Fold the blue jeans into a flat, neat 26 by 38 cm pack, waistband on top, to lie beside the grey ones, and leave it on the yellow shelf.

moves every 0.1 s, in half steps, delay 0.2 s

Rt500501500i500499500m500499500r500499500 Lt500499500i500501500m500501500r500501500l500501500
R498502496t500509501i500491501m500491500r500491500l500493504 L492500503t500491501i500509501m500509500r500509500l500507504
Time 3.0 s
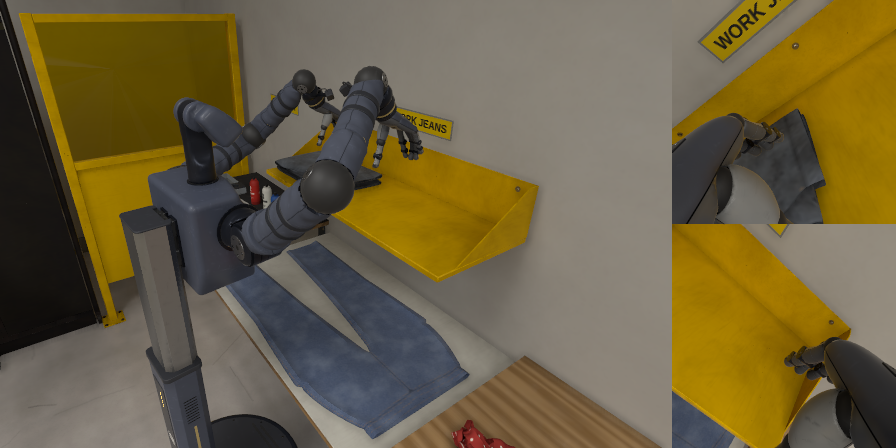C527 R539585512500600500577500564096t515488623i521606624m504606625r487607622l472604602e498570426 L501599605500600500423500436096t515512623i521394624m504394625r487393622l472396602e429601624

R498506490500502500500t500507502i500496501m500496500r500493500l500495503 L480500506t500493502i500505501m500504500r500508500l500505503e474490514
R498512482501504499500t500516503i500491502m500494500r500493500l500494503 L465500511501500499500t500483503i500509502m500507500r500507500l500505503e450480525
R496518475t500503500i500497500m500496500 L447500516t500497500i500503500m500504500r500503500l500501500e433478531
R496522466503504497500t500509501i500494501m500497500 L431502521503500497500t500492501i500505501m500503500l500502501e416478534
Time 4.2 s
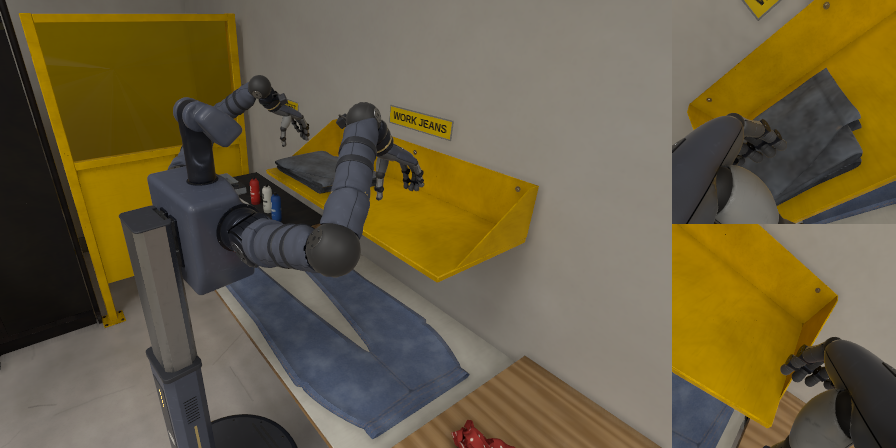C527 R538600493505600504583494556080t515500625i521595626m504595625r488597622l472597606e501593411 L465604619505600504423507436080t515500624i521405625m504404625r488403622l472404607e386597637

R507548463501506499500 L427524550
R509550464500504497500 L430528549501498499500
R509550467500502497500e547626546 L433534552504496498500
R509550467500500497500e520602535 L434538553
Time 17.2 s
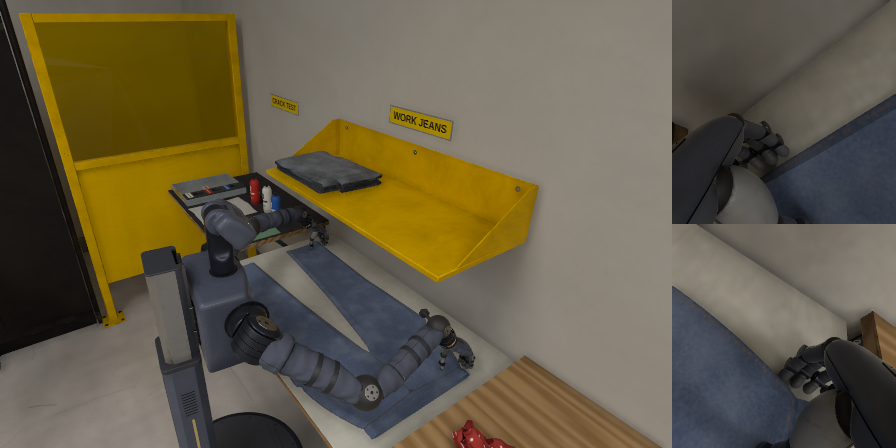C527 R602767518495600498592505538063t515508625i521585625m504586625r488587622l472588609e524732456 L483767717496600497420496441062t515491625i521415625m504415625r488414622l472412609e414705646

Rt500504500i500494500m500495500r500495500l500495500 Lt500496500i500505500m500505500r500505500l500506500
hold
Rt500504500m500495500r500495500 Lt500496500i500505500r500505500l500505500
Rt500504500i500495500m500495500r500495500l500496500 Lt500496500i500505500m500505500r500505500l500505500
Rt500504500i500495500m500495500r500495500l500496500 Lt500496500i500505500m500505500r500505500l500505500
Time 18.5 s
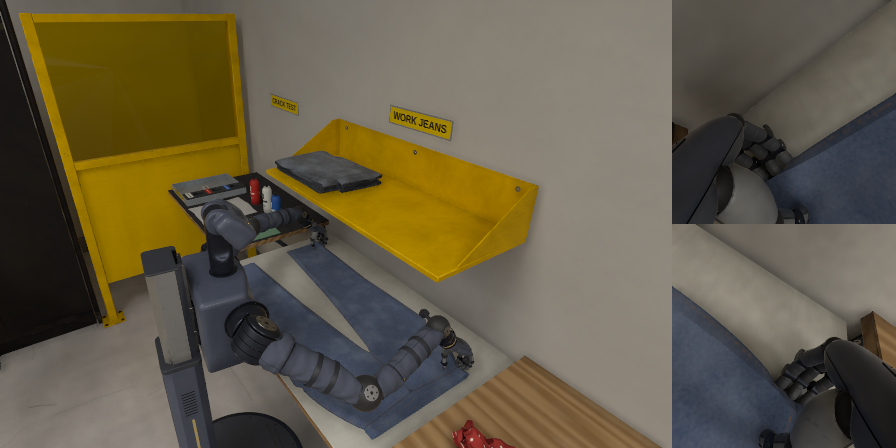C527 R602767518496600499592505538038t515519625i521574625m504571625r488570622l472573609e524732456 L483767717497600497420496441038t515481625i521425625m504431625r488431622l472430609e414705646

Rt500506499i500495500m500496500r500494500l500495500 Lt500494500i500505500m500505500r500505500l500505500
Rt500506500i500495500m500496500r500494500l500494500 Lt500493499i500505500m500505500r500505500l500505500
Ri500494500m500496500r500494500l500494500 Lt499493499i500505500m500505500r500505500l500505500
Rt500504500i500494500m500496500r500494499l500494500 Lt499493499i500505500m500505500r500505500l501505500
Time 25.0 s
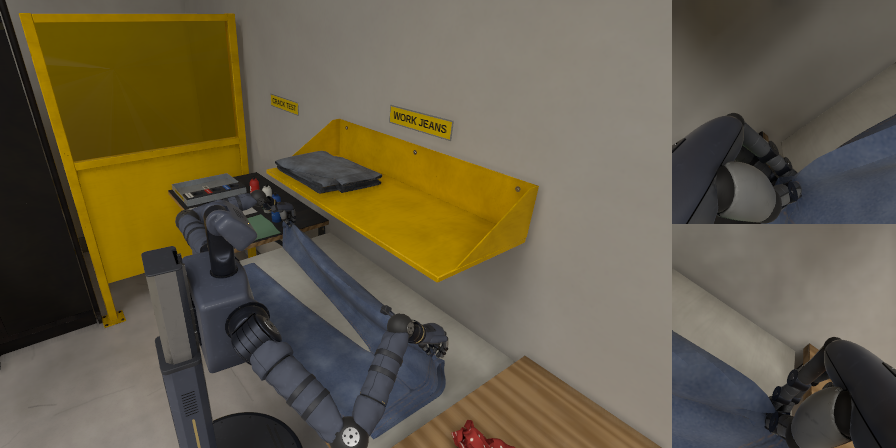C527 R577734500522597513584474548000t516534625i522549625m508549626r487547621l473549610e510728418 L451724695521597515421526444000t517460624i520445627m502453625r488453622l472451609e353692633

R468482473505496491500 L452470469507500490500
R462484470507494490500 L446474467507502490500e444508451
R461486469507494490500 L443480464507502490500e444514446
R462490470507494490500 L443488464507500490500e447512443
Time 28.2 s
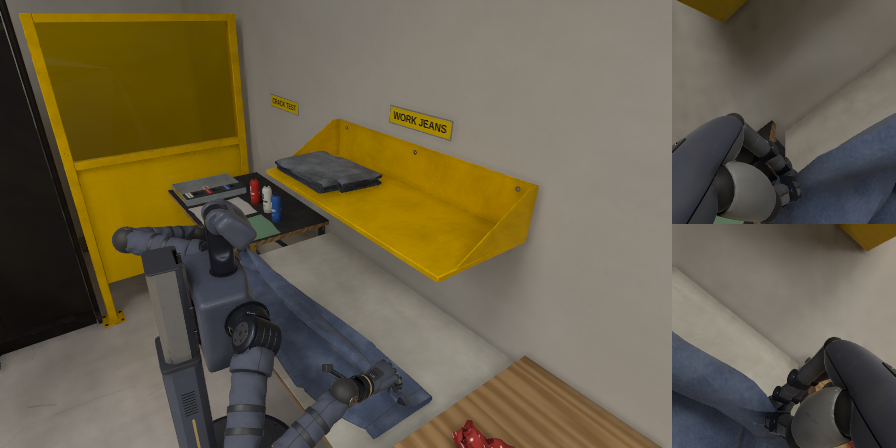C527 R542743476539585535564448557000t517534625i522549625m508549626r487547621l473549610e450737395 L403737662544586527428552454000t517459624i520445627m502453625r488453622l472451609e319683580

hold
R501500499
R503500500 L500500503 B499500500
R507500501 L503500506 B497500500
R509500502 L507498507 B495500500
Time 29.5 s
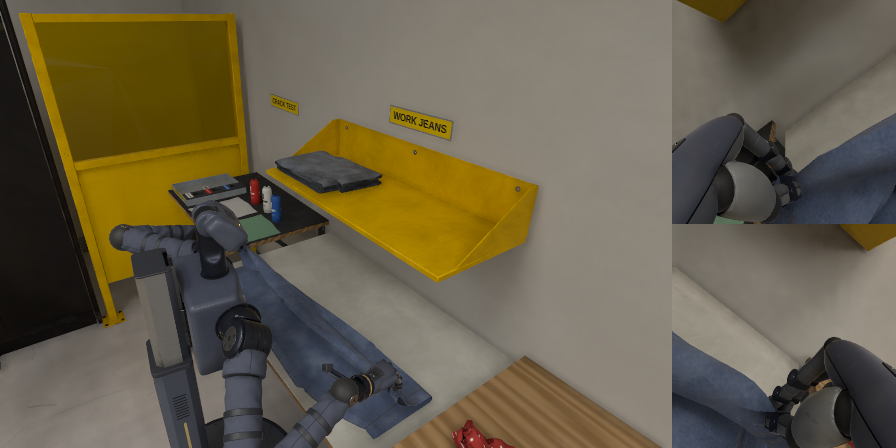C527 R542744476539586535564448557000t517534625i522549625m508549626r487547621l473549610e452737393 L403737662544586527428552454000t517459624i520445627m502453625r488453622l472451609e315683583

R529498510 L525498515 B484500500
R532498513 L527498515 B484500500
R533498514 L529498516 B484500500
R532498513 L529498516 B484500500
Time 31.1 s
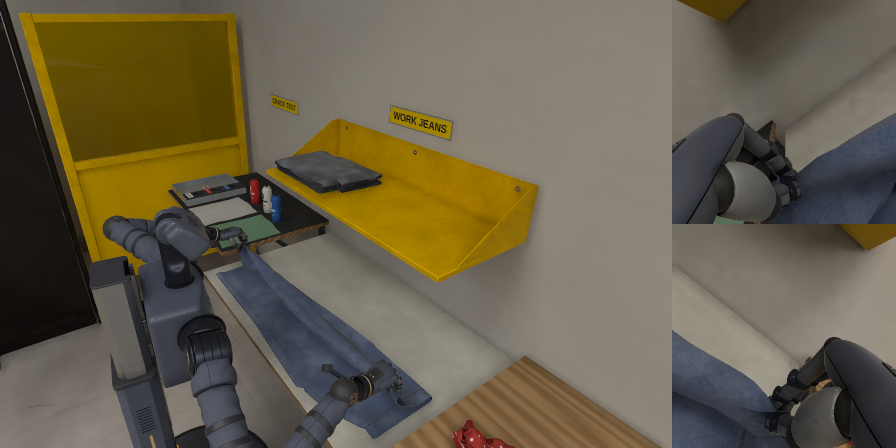C527 R541744476539585535564448557000t517534625i522549625m508549626r487547621l473549610e456735387 L403737662544586527428552454000t517459624i520445627m502453625r488453622l472451609e304680596

hold
hold
R501498499
hold
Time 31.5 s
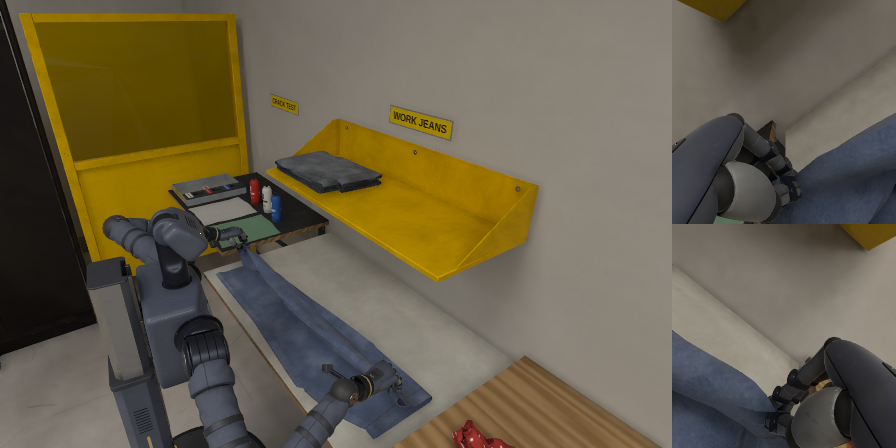C527 R541744476539585535564448557000t517534625i522549625m508549626r487547621l473549610e456735387 L403737662544586527428552454000t517459624i520445627m502453625r488453622l472451609e304680596

L497498500
hold
hold
R500500500 L500500500
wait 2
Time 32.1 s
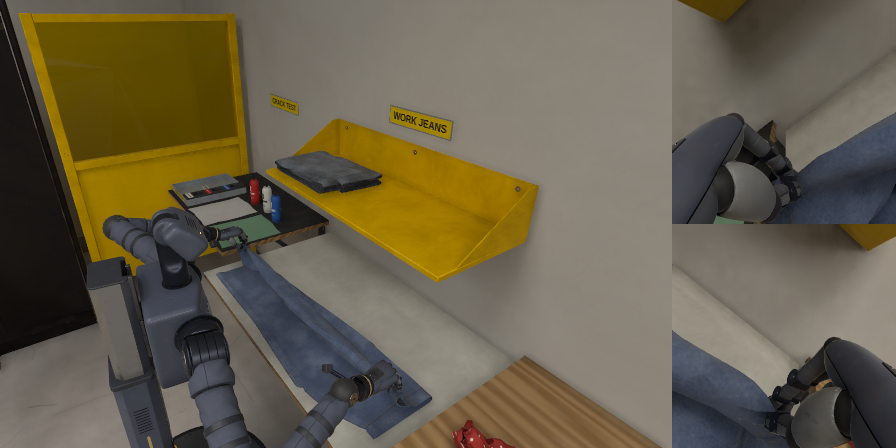C527 R541744476539585535564448557000t517534625i522549625m508549626r487547621l473549610e456735387 L403737662544586527428552454000t517459624i520445627m502453625r488453622l472451609e304680596

hold
hold
hold
hold
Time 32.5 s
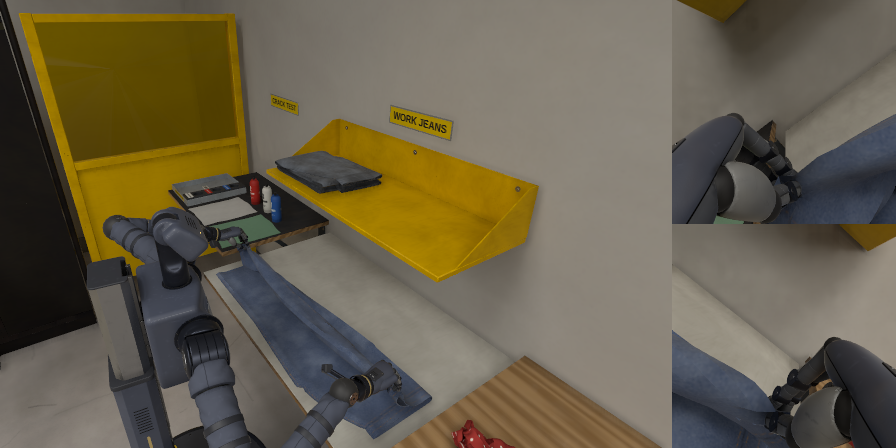C527 R541744476539585535564448557000t517534625i522549625m508549626r487547621l473549610e456735388 L404737662544586527428552454000t517459624i520445627m502453625r488453622l472451609e304680597

hold
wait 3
L501498501
L506498505
L512500511
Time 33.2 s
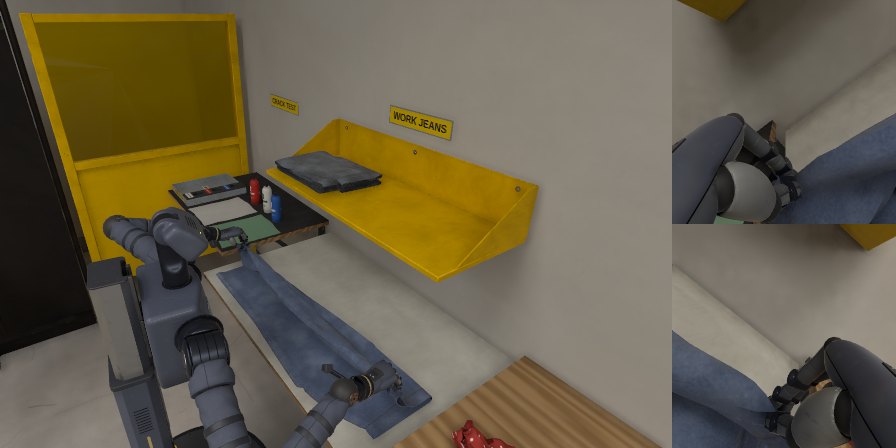C527 R541744476539585535564448557000t517534625i522549625m508549626r487547621l473549610e456735388 L404737662544586527428552454000t517459624i520445627m502453625r488453622l472451609e304680597

L518500513
R503498500 L522500518
L526498522
R503500500 L528498523
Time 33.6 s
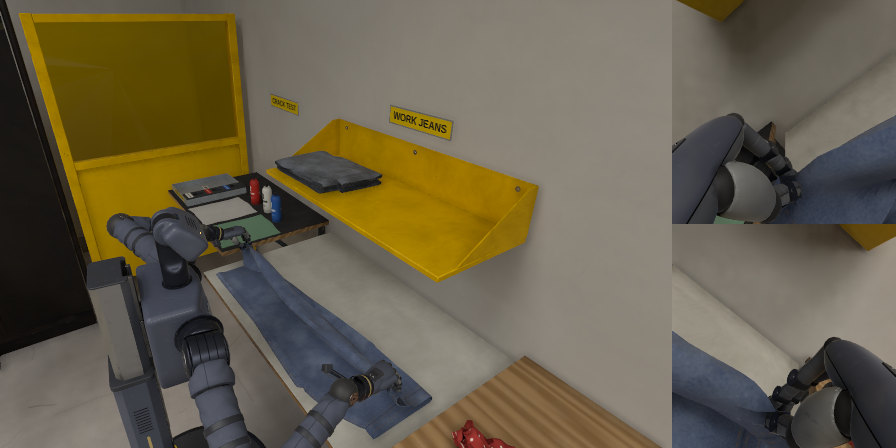C527 R541744476539585535564448557000t517534625i522549625m508549626r487547621l473549610e456735388 L407737665544586527428552454000t517459624i520445627m502453625r488453622l472451609e306680600

L526500522
R500502500 L516508515
R499504499 L505514507
R496506496499500501500 L494522497
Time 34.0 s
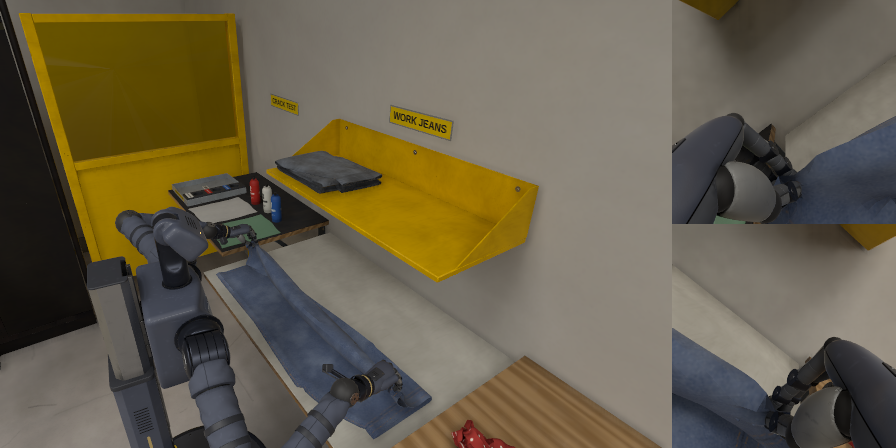C527 R542744476539585535564448557000t517534625i522549625m508549626r487547621l473549610e456735388 L413737669544586527428551454000t517459624i520445627m502453625r488453622l472451609e311680606

R496506496 L486526492
R496506496 L483522489
R497506497 L484518491
R497504497 L488514492
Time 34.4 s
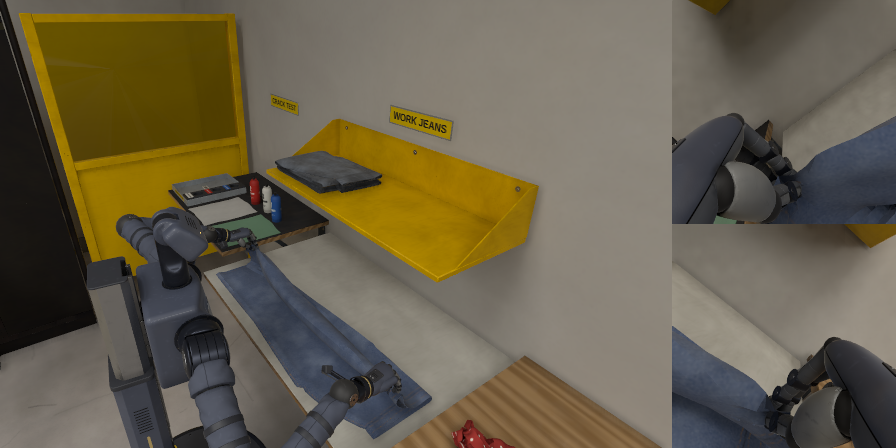C527 R541746476538586534564449557000t517534625i522549625m508549626r487547621l473549610e455735387 L411743668544586528428552454000t517459624i520445627m502453625r488453622l472451609e310685605

L493510493
hold
L496500499
L497500500
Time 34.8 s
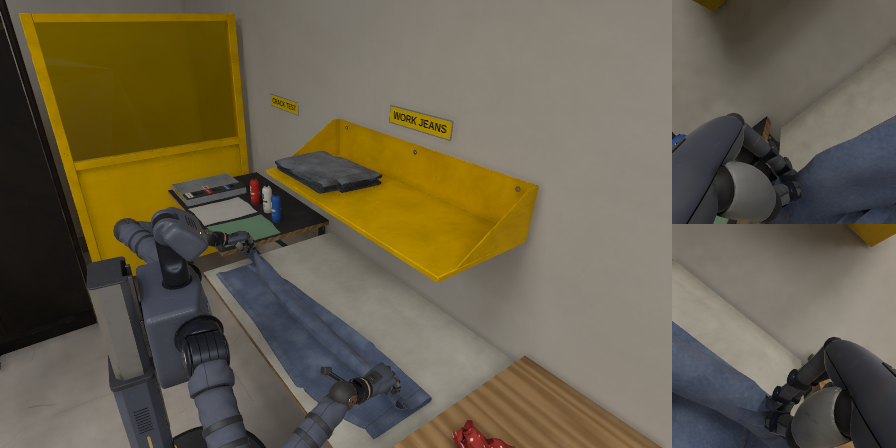C527 R541746476538586534564449557000t517534625i522549625m508549626r487547621l473549610e455736387 L409745667544586527428552454000t517459624i520445627m502453625r488453622l472451609e308687604

hold
hold
hold
hold
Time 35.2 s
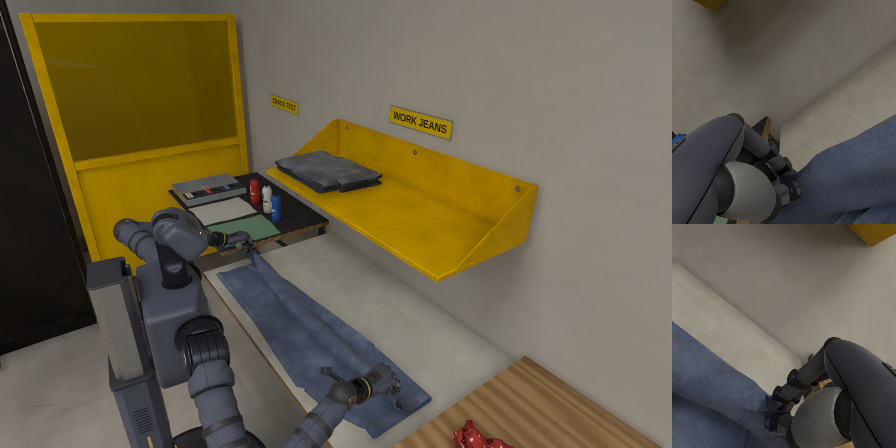C527 R541746476538586534564449557000t517534625i522549625m508549626r487547621l473549610e455736387 L409745667544586527428552454000t517459624i520445627m502453625r488453622l472451609e308687604

hold
hold
hold
hold
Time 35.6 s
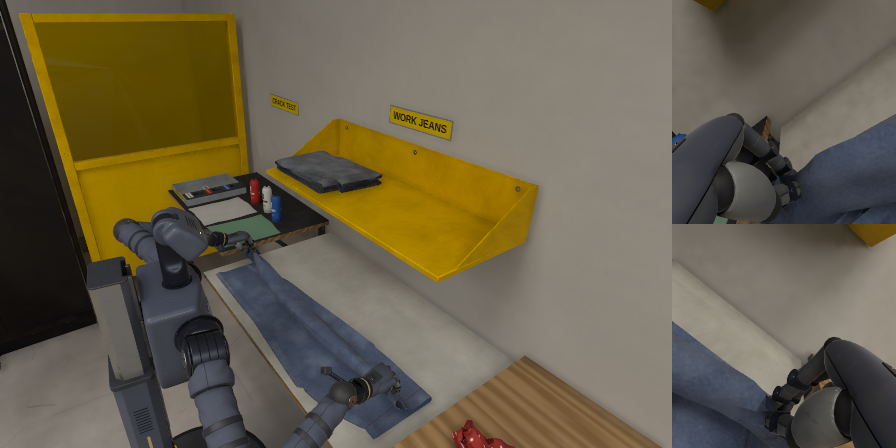C527 R541746476538586534564449557000t517534625i522549625m508549626r487547621l473549610e455736387 L409745667544586527428552454000t517459624i520445627m502453625r488453622l472451609e308687604

hold
hold
R503496500 L500492500
R504490501500502500500 L503484503
R507484504 L506474505
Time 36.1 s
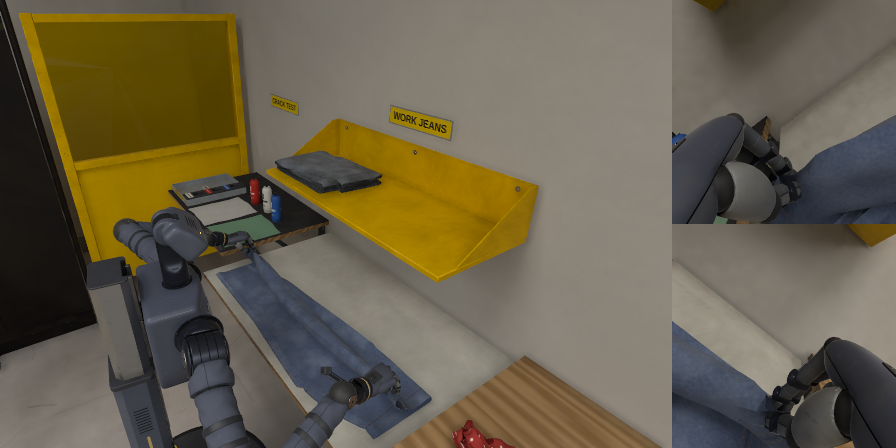C527 R541746476538586534564449557000t517534625i522549625m508549626r487547621l473549610e455736387 L409745667544586527428552454000t517459624i520445627m502453625r488453622l472451609e308687604

R510480507 L507468507
R514476508499502499500 L513460509501498501500
R517472511499504499500 L518456513
R523472513500504500500 L525458517500498500500
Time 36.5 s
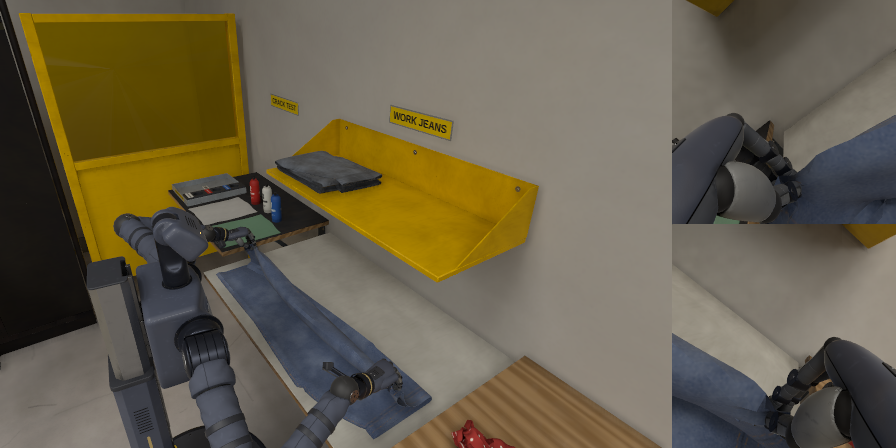C527 R542743477539586534565449556000t517534625i522549625m508549626r487547621l473549610e457735388 L411739668544586527428551454000t517459624i520445627m502453625r488453622l472451609e309683604

R528474517500504500500 L531464523
R530478520 L536476528e539470528
R530484520500502500500 L542486531
R529488519 L544492529500498500500
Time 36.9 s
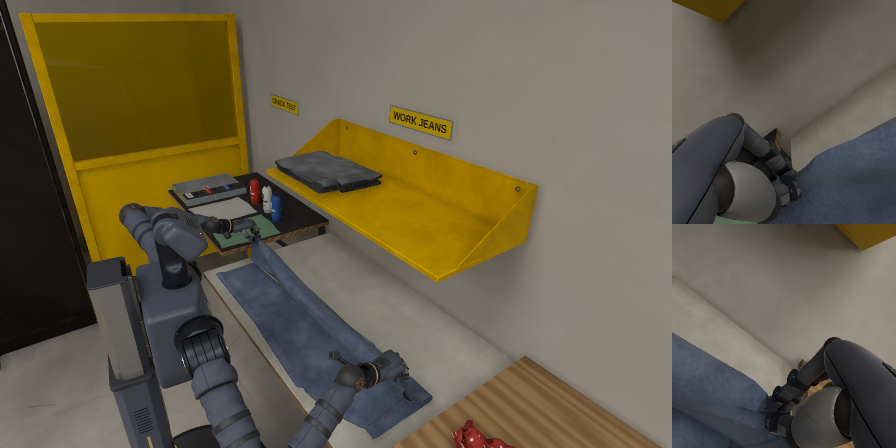C527 R547737480540586532567449554000t516534625i522549625m508549626r487547621l473549610e463735392 L416731672543586528428551453000t517459624i520445627m502453625r488453622l472451609e315673608

R528490520501502499500 L542492531
R528490517 L542492531501498499500
R526492516500502500500 L541494530
R517496511 L529500522
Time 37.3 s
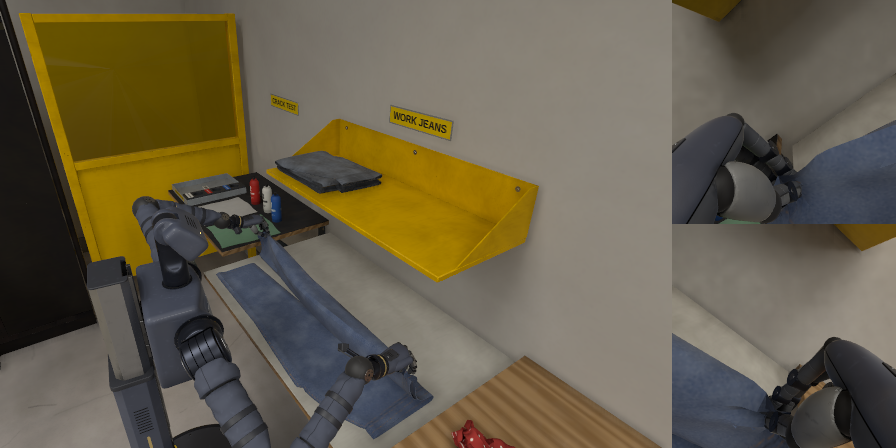C527 R554735485540586532567448553000t516534625i522549625m508549626r487547621l473549610e471737400 L427729679543586528429551452000t517459624i520445627m502453625r488453622l472451609e327669616

R507504504 L512508511e517500511
R494510495 L488516495e496504499
R482516487 L470522483
R477518481499498499500 L462526476
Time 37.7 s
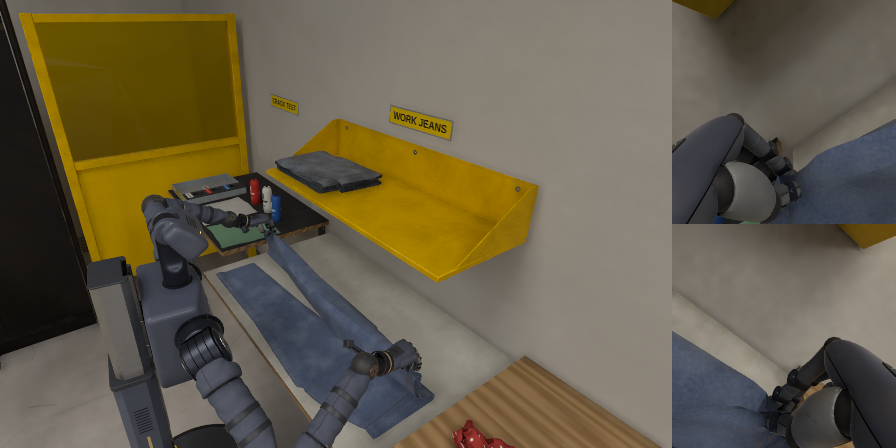C527 R557735487540586532568449553000t516534625i522549625m508549626r487547621l473549610e473737402 L431731682543586528429551452000t517459624i520445627m502453625r488453622l472451609e331669619

R477518481500496500500 L461528475500502500500
R478520482500496500500 L461528475
R477520481 L461528475
R477520481500498500500 L461530475
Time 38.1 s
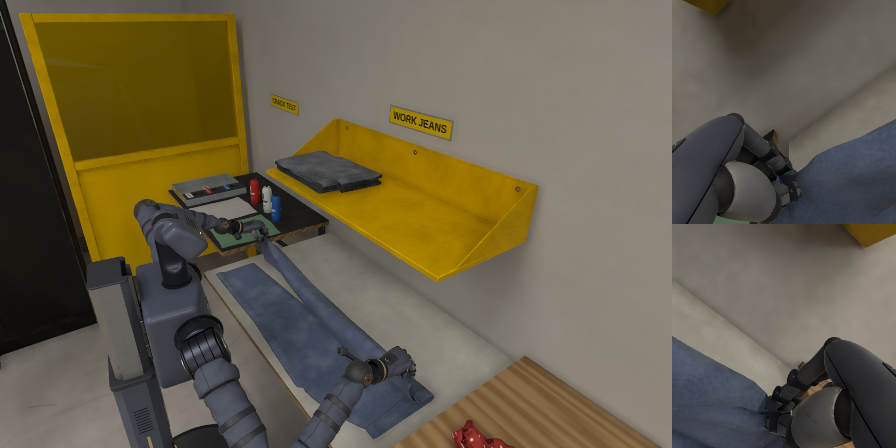C527 R552739483540586533567449554000t516534625i522549625m508549626r487547621l473549610e468737398 L423737677543586528429552453000t517459624i520445627m502453625r488453622l472451609e325673616

R478520482500496500500 L461528475500502500500
R478522482 L461528475
R477520484 L461528475e461538469
R478518485500498500500 L465524476
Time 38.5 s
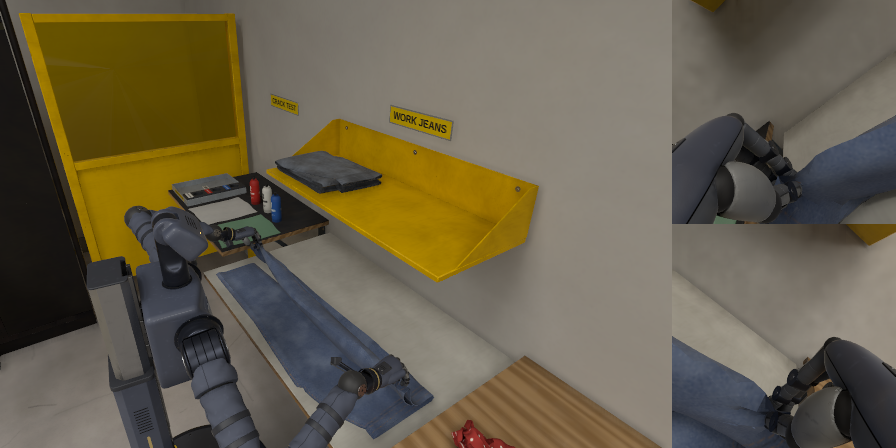C527 R547744480539586533566449555000t516534625i522549625m508549626r487547621l473549610e463736393 L415743672544586528428552453000t517459624i520445627m502453625r488453622l472451609e317678611

R484514488 L472520480500502500500
R490510490500498500500 L478514485
R493508493 L485510489
R497504494 L491506495
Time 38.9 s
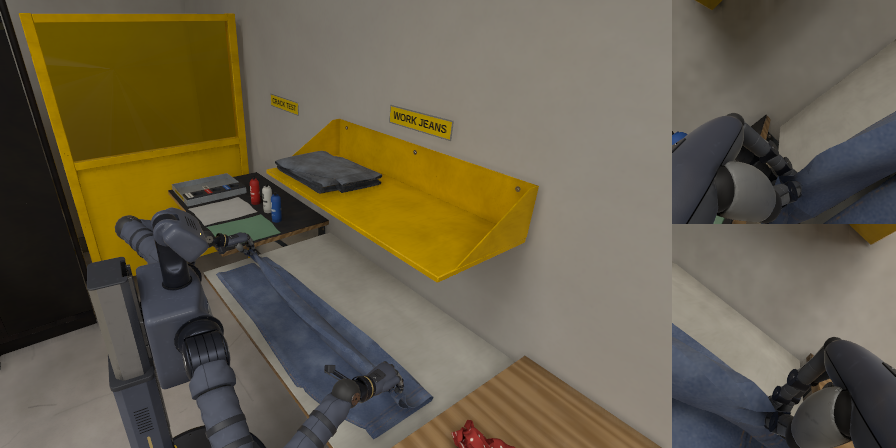C527 R543747477539586534565448556000t516534625i522549625m508549626r487547621l473549610e458736389 L409747667544585528428552454000t517459624i520445627m502453625r488453622l472451609e310685605

R498502496 L497502497
hold
hold
hold
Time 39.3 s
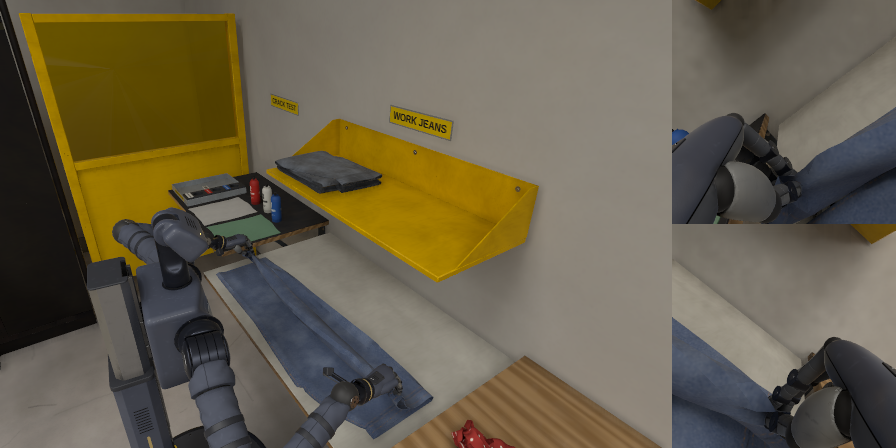C527 R542748477539586534565448556000t516534625i522549625m508549626r487547621l473549610e456736388 L407748666544586528428552454000t517459624i520445627m502453625r488453622l472451609e308688603

hold
hold
hold
hold
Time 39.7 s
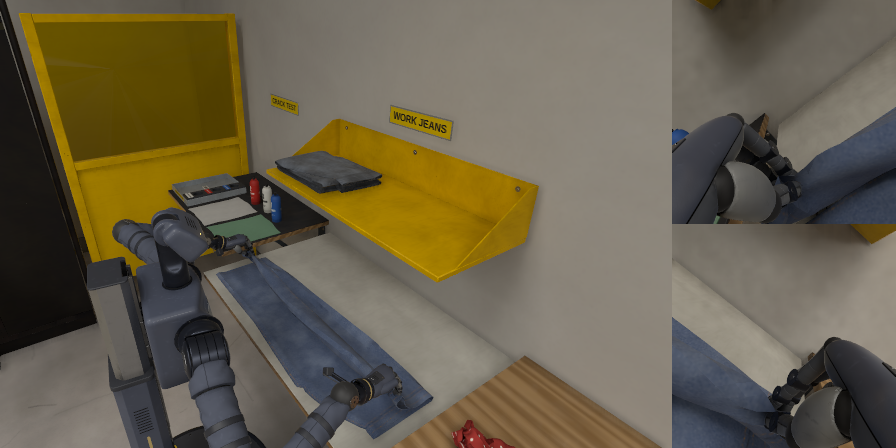C527 R542748477539586534565449556000t516534625i522549625m508549626r487547621l473549610e456736388 L407749666544586528428552454000t517459624i520445627m502453625r488453622l472451609e308688603

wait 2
L499500499
R497502497499498499500 L494502497
R496504496 L491506495
R493508493 L484508491499500501500
R490512490499500501500 L478512488
R487514488 L474516484
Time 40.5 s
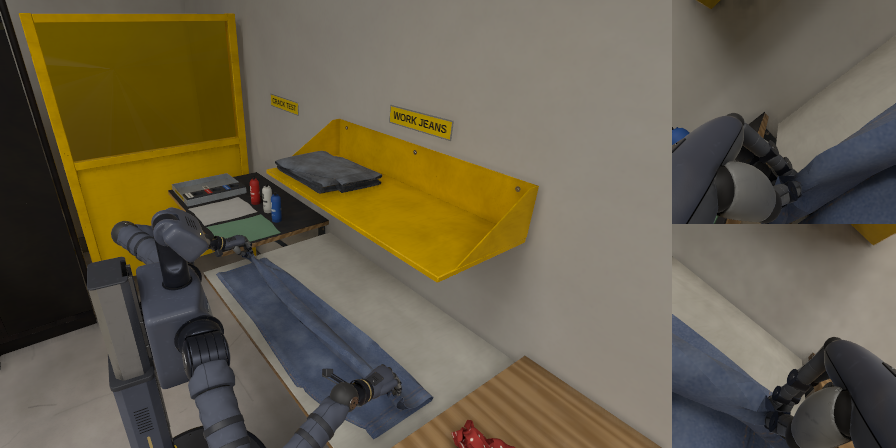C527 R542749476539586534564448557000t517534625i522549625m508549626r487547621l473549610e456736387 L406750665544586527428552454000t517459624i520445627m502453625r488453622l472451609e307689602

R485516486499498501500 L471518481
R485518486 L470518480499500501500
R485518486 L470520480
R482520487499498501500 L468520479500500503500
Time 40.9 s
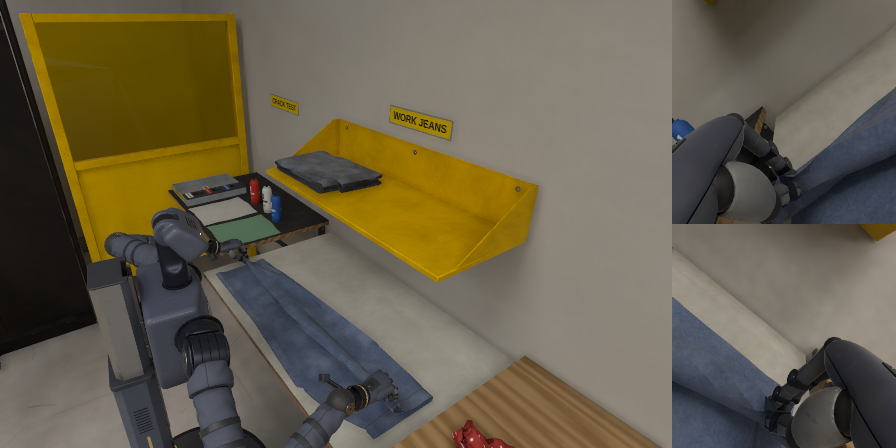C527 R538753474538586533564450558000t517534625i522549625m508549626r487547621l473549610e451735385 L400754661543586527427551453000t517459624i520445627m502453625r488453622l472451609e301699593

R482518487497498503500 L469518477500500503500
R484518488497498503500 L471518478497500503500
R484518488 L470518480
R485516489499498501500 L472516483497502503500
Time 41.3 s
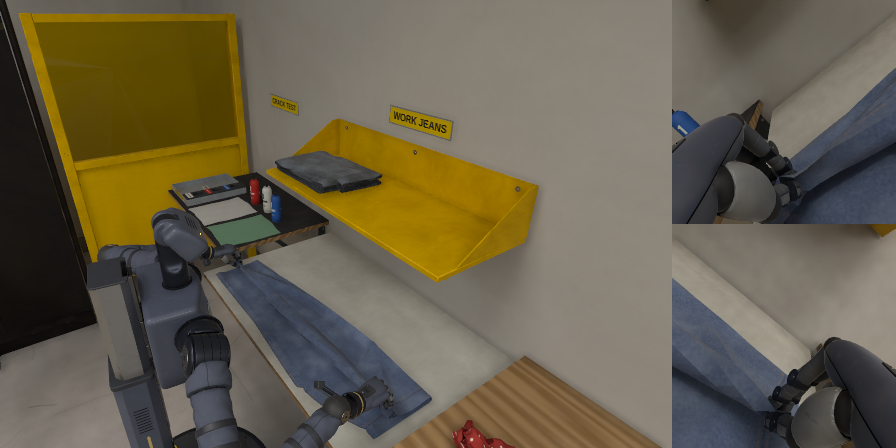C527 R535757471536587533564451559000t517534625i522549625m508549626r487547621l473549610e448734383 L393758656541587526427549453000t517459624i520445627m502453625r488453622l472451609e297706585

R487514491497498503500 L475512485
R491510492 L483510489500500503500
R494508495 L487508493
L493504496
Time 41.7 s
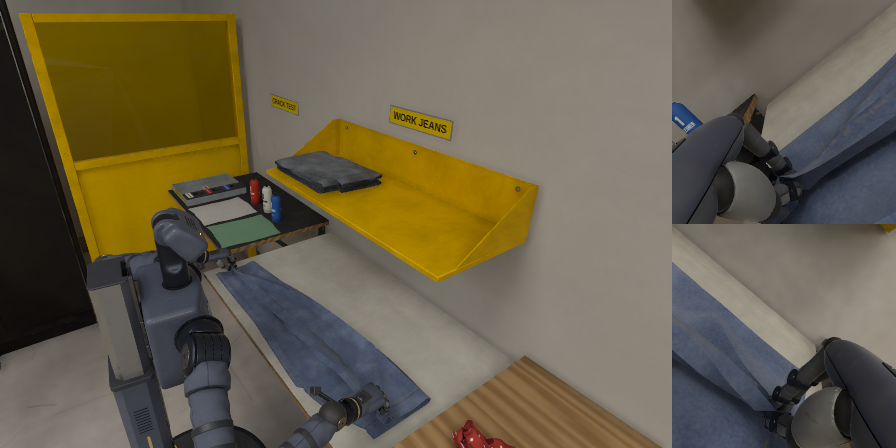C527 R532760469535588532564453560000t517534625i522549625m508549626r487547621l473549610e445733381 L389761654540588525426548453000t518459624i520445627m502453625r488453622l472451609e295711579

L496500499
hold
hold
R499500499497498503500 L497498500497500503500
R499500499495498506500 L497500500496500507500e501458523
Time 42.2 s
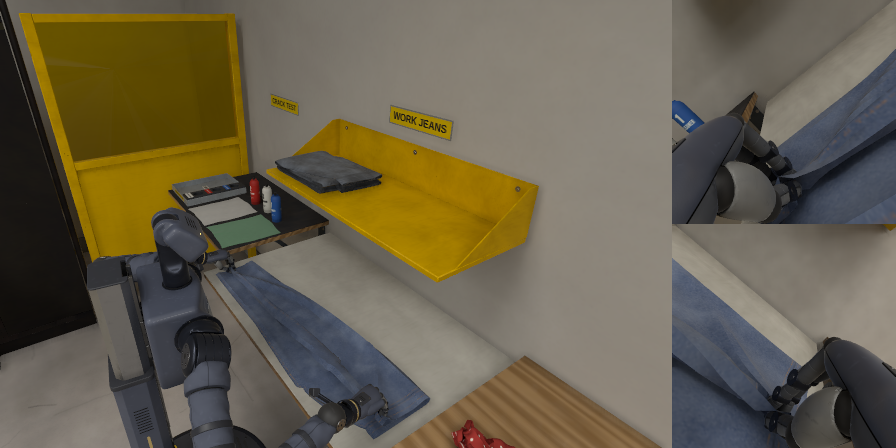C527 R532761469535588532564453560000t517534625i522549625m508549626r487547621l473549610e444733381 L388761653540588525426547453000t518459624i520445627m502453625r488453622l472451609e295712577

R499502499492500509500 L499500501495500512500e501440531
R497502497490500510500 L499500501493500513500e507430539
R496502496488500513500 L499502501489500515500
R494502497485498516500 L499502501488500519500
